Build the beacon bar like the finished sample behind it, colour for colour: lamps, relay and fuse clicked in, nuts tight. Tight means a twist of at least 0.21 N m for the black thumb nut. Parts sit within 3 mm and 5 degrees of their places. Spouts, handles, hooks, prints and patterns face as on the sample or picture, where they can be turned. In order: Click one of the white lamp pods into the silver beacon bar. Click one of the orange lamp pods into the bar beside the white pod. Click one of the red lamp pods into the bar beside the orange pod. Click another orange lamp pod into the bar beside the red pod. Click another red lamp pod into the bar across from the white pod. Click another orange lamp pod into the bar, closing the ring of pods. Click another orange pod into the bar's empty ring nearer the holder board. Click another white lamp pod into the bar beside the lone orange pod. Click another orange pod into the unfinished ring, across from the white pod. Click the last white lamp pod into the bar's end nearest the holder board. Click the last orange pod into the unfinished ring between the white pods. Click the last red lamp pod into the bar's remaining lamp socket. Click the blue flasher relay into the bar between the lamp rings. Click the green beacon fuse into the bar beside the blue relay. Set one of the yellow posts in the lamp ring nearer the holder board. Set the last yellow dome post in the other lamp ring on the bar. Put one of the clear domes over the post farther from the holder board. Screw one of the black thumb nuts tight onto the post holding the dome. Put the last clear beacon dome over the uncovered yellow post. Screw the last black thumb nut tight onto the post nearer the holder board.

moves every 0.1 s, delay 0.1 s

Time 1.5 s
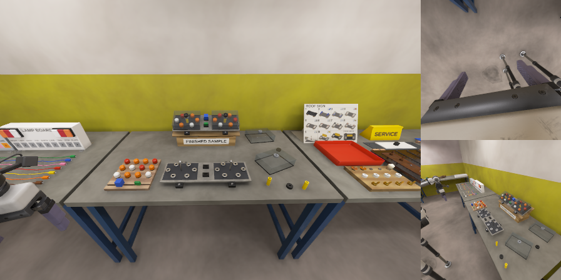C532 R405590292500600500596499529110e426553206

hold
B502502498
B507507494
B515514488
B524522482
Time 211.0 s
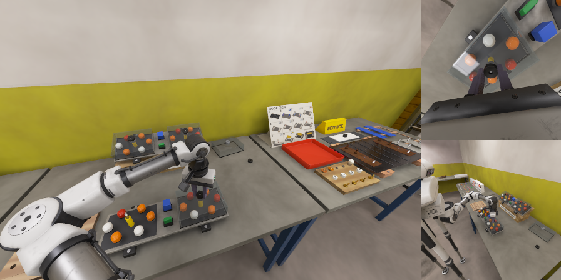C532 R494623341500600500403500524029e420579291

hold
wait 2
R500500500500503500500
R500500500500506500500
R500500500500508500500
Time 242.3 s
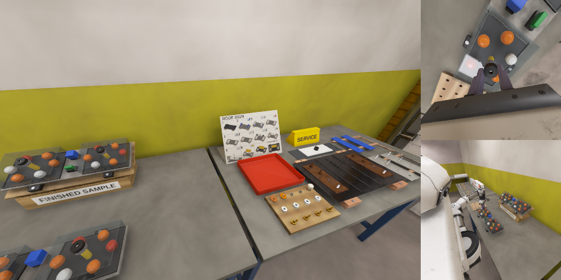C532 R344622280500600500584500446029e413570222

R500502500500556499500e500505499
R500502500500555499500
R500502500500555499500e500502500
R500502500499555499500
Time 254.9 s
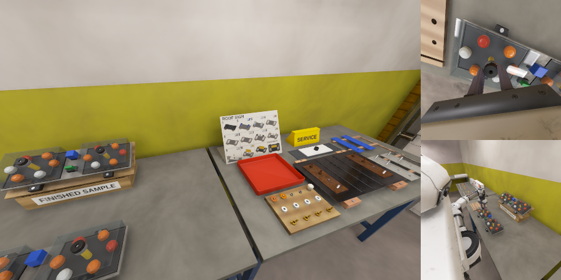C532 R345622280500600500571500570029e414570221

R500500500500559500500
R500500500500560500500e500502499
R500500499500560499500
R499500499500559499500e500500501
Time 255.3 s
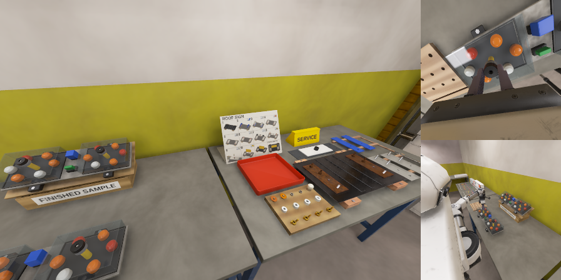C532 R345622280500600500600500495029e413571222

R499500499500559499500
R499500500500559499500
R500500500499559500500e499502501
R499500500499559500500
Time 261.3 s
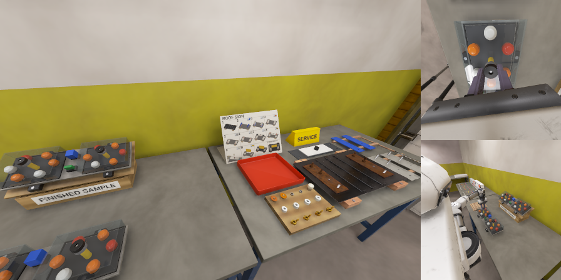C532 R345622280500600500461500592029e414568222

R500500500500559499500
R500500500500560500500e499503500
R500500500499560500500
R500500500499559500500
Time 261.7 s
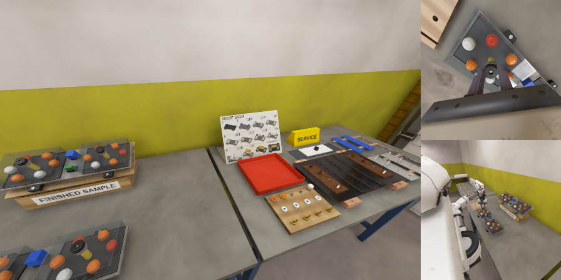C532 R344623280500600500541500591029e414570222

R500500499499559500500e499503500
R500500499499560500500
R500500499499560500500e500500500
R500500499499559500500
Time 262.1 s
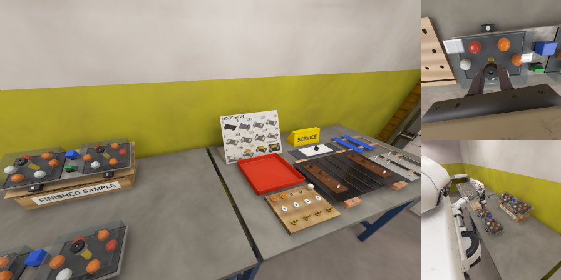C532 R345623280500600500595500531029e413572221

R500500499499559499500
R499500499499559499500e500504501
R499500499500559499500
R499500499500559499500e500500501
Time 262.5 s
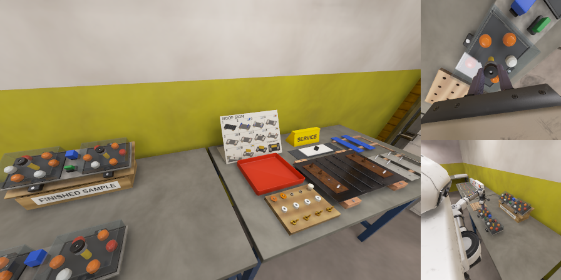C532 R345623280500600500588500452029e413573221

R499500499500560500500
R499500499499560500500e500499501
R499500500499559500500
R499500500500559500500
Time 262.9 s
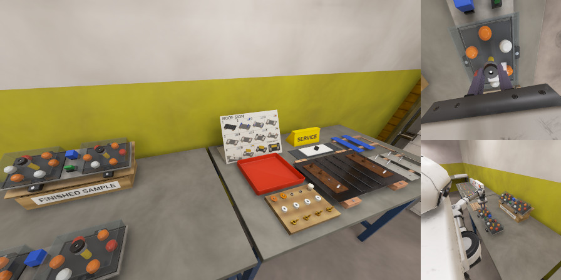C532 R345623280500600500524500403029e413574221

R499500500500545500500e499501501
R499500500499523500500
hold
hold
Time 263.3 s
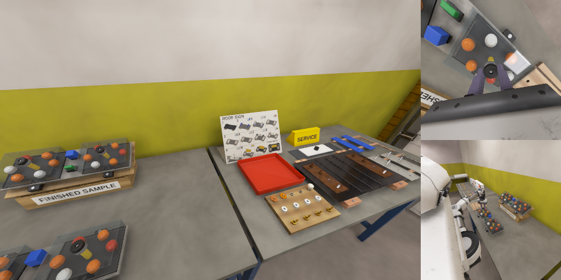C532 R345623280500600500464500407029e413574221

R499500500500500500510
hold
hold
hold
hold
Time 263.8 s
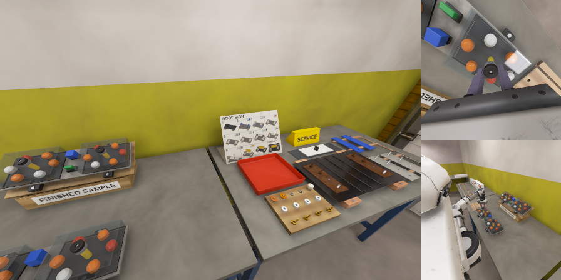C532 R344623280500600500463500407037e413574221

R500500500500485500500
R500500500500463500500
R500500500500447500500e500496501
R500500500500442500500
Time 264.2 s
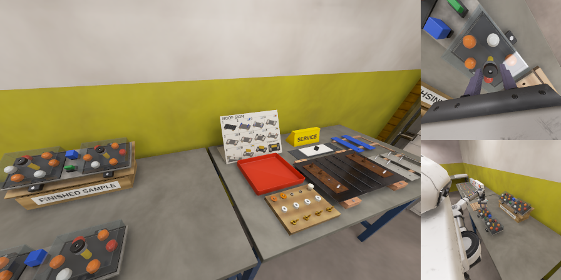C532 R344623280500600500485500401039e413575222

R500499500500441501500
R500500500500440501500e500499499
R500500500500441500500
R500500500500441500500e500496501
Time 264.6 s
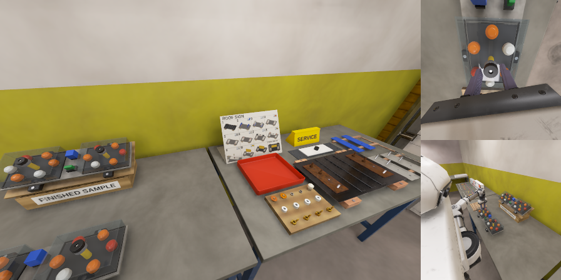C532 R344623280500600500561500421039e413574221

R500500500500441500500
R500500500500440500500e501495500
R500500500500441500500
R500499500500441501500e501494500
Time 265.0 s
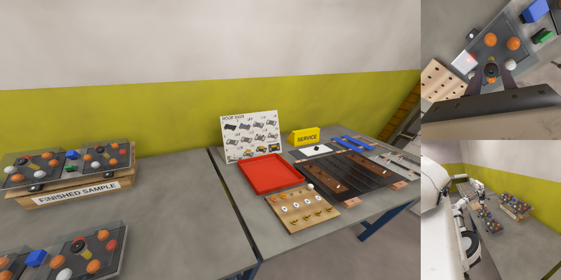C532 R344623280500600500600500491039e413573222

R500500500500441501500
R500500500500440500500e502493500
R500500500500441500500
R500499500500441500500
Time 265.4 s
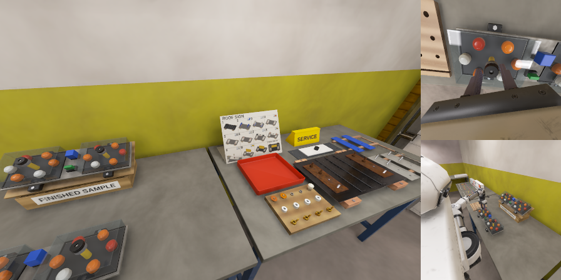C532 R344623280500600500574500567039e414571221

R501500500500441500500e501497500
R500500500500440500500
R500500500500441501500e501494500
R500500500500441501500
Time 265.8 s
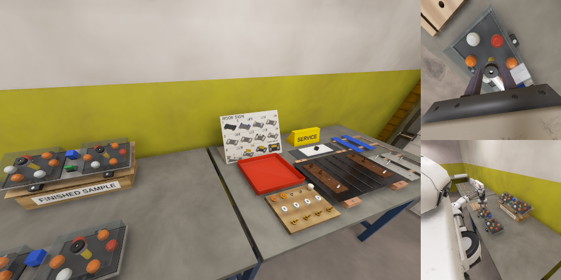C532 R344622280500600500501500600039e414569222

R500499500500441501500e501493501
R500499500501441500500
R500500500501455500500
R500501499500477500500
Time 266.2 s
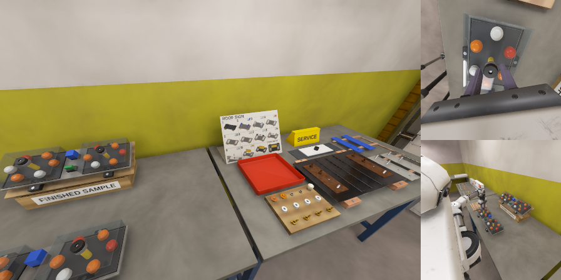C532 R344622280500600500428500569039e414567222

hold
R500500500500499500486
Re501496500
R500500500
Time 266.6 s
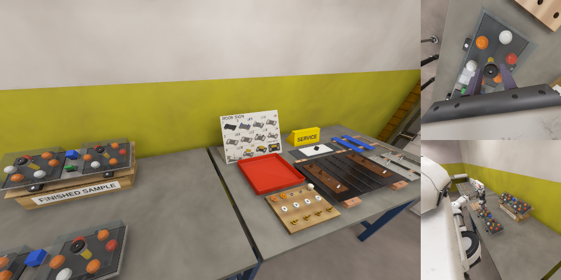C532 R344622280500600500415500553039e414567222

R500499501500501500500
R500500501
hold
R500500501500500500494
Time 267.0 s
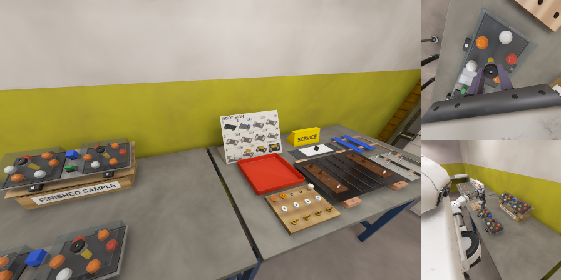C532 R344622280500600500415500553029e414566222

R500500501500514500500
R500500501500536500500
R500500501500553500500e499505499
R500500501500559500500
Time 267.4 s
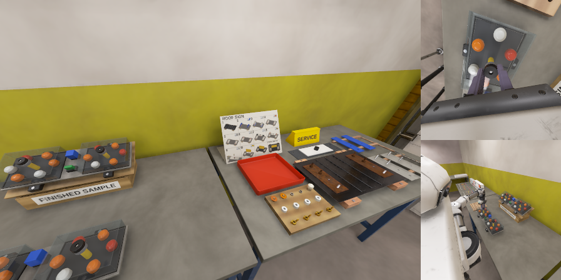C532 R344622280500600500435500576029e414567222

R501500500500560499500e499503500
R501500500500560499500
R501500500499560499500
R501500500499560500500e499504500
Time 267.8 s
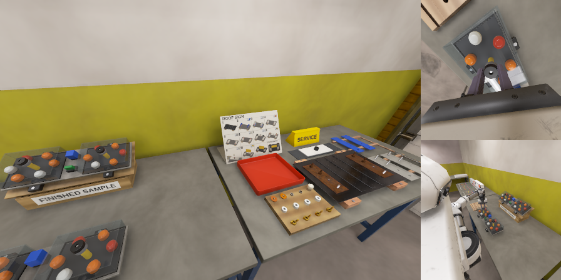C532 R344623280500600500512500599029e414569222

R501500500499560499500
R501500499499559499500e500501501
R501500499499559500500
R500500499500559500500
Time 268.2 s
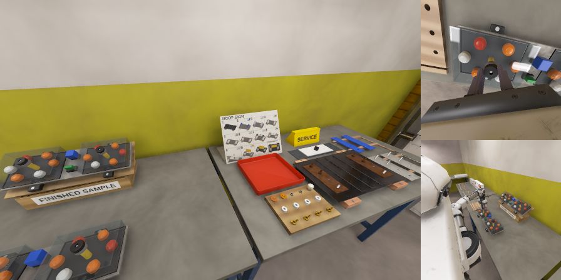C532 R344622280500600500581500558029e413571222

R500500499500560500500e499504499
R500500499500559500500
R500500498500559499500e500500500
R499500498499559499500
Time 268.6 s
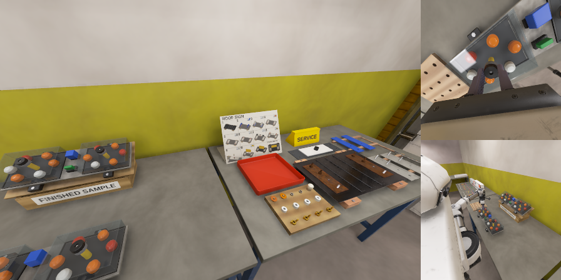C532 R345623280500600500598500480029e413572221

R499500499499560500500
R499500499499559500500e499502501
R499500499500559500500
R498500499500559500500e500500500
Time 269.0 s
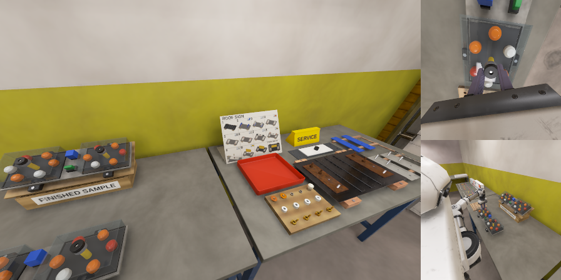C532 R345623280500600500552500415029e413574221

R500500500500500500500
hold
hold
hold
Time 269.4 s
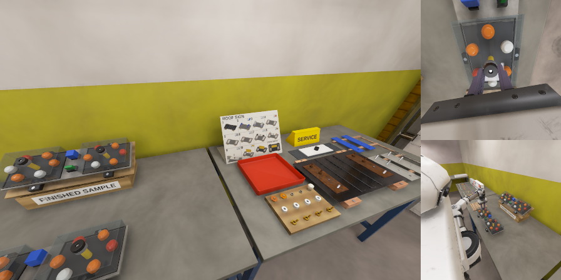C532 R344623280500600500543500410029e413574221

hold
R502500501500501499490
R502500501500508499500
R502500501500516499500
R501500501500520499500
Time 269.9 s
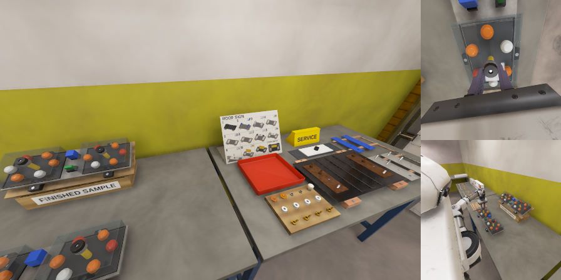C532 R344623280500600500537500407029e413574221

R501500501500520499500e501499500
R501500500500514500500
hold
R501500500
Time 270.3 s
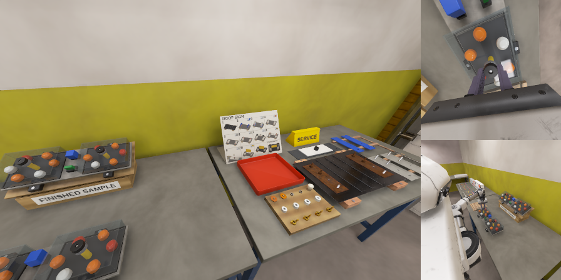C532 R344623280500600500516500401029e413574221

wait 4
R501500500500504499500
R501500500500507499500
R501500500500508500500
R501500500500508500500
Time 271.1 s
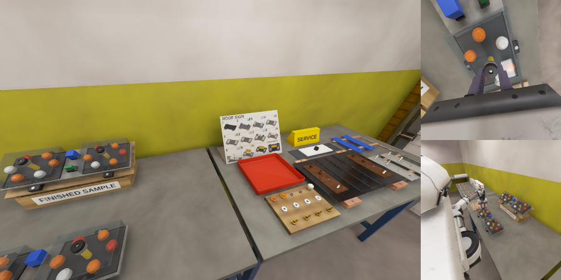C532 R345623280500600500513500401029e413574221

R501500500500506500500
hold
hold
R501500500500502499518
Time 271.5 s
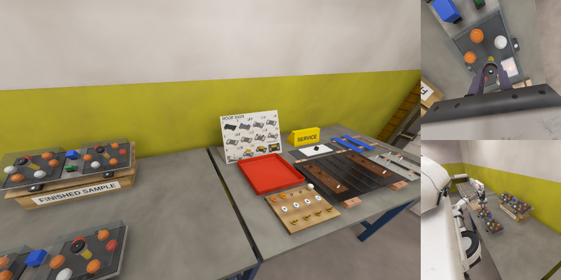C532 R345623280500600500507500400028e413574221

hold
R500500500
hold
hold
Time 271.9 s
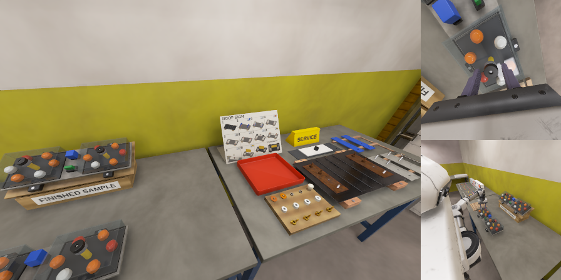C532 R345623280500600500505500400046e413575221

hold
R500490500500500500516
R500478500
R500463501e502479506
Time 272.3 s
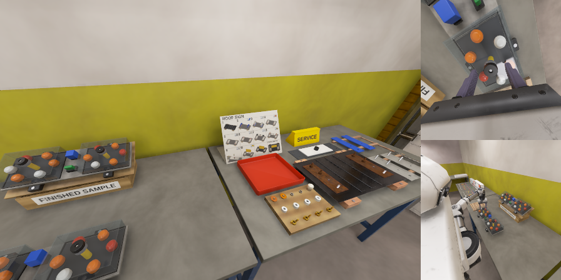C532 R345620280501600500505500400062e413574222

R500455500
R500457500
R500469500
R500485500
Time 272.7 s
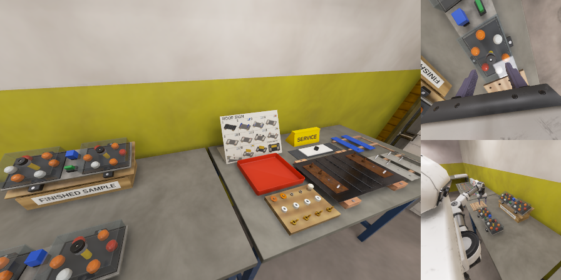C532 R344604280500600500505500400062e414566225

R500495500
hold
hold
R500500500
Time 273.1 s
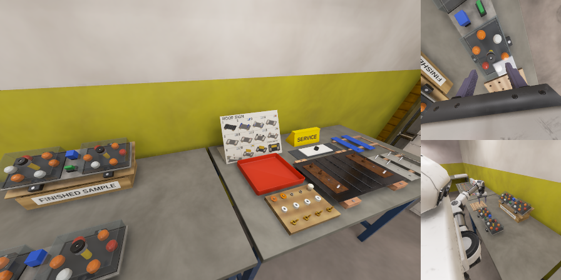C532 R345602280501600500505500400062e414564226

hold
hold
hold
hold
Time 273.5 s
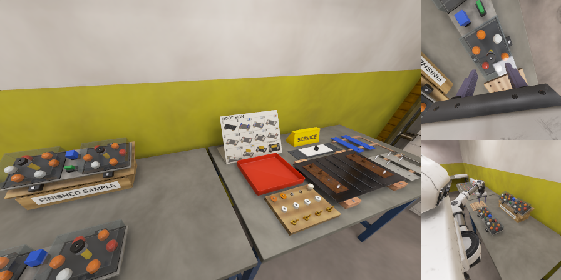C532 R345602280501600500505500400062e414564226

hold
hold
hold
hold
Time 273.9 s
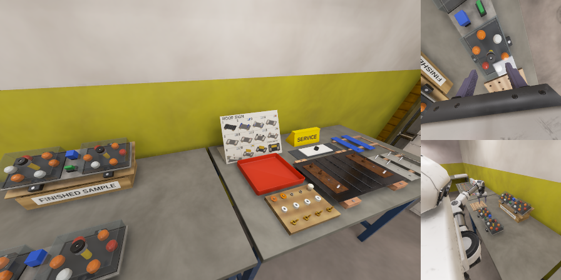C532 R345602280500600500505500400062e414564226

done
